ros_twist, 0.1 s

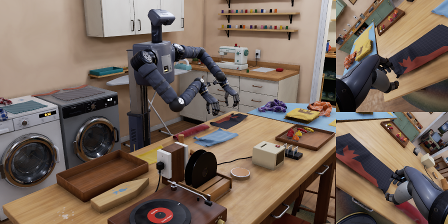R 399 119 82, -1 0 -100, 99 -17 -1, 36, tips 15 21 124, 21 72 125, 4 73 126, -13 73 121, -28 75 109. L 451 354 81, 0 0 -100, -98 22 0, 36, tips 15 -21 124, 21 -73 125, 4 -72 125, -13 -73 122, -28 -75 109. Base. Camera 1099 -1813 734, -45 84 -30, 88 47 -2

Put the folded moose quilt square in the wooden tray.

right_twist: {linear: {x: -0.004, y: 0.026, z: -0.004}, angular: {x: 0.00, y: 0.00, z: -0.16}}
right_gripper: {position: 0.037}
right_thumb: {thumb_x: 0.000, thumb_y: 0.000, thumb_z: 0.000}
right_index: {index_x: 0.000, index_y: 0.000, index_z: 0.000}
right_middle: {middle_x: 0.000, middle_y: 0.000, middle_z: 0.000}
right_ring: {ring_x: 0.000, ring_y: 0.000, ring_z: 0.000}
right_little: {little_x: 0.000, little_y: 0.000, little_z: 0.000}
left_twist: {linear: {x: -0.004, y: 0.009, z: -0.005}, angular: {x: 0.00, y: 0.00, z: 0.00}}
left_gripper: {position: 0.037}
left_thumb: {thumb_x: 0.000, thumb_y: 0.000, thumb_z: 0.000}
left_index: {index_x: 0.000, index_y: 0.000, index_z: 0.000}
left_middle: {middle_x: 0.000, middle_y: 0.000, middle_z: 0.000}
left_ring: {ring_x: 0.000, ring_y: 0.000, ring_z: 0.000}
left_little: {little_x: 0.000, little_y: 0.000, little_z: 0.000}
cmd_vel: {linear: {x: 0.000, y: 0.000}, angular: {z: 0.00}}
